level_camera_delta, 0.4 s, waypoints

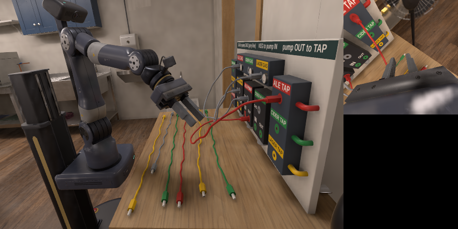R 44 187 471, 58 67 -46, -63 1 -77, 31. Base. Camera 404, -3 34 94, 99 10 0

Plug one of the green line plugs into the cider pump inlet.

R493593497502536502500
